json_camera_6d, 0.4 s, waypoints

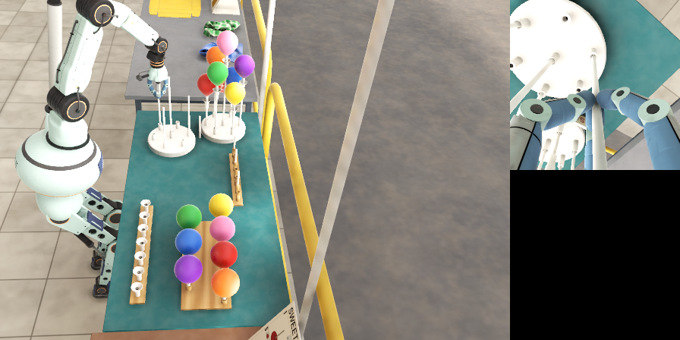R -435 -339 2203, -9 74 66, -18 -67 72, 2, tips 0 -8 146, 9 5 146, -8 5 146. Base. Camera 1435, 8 -76 -65
{"arm": {"position": [-0.435, -0.339, 2.203], "rotation": [-0.979, 0.053, -0.197, -0.182, -0.667, 0.723], "gripper": 0.002, "thumb": [0.000, -0.008, 0.146], "index": [0.009, 0.005, 0.146], "middle": [-0.008, 0.005, 0.146]}, "base": [0.000, 0.000, 0.000]}

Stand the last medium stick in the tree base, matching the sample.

{"arm": {"position": [-0.435, -0.333, 2.209], "rotation": [-0.979, 0.054, -0.196, -0.181, -0.667, 0.722], "gripper": 0.000, "thumb": [0.000, 0.001, 0.141], "index": [-0.004, -0.002, 0.138], "middle": [0.006, -0.002, 0.137]}, "base": [0.000, 0.000, 0.000]}
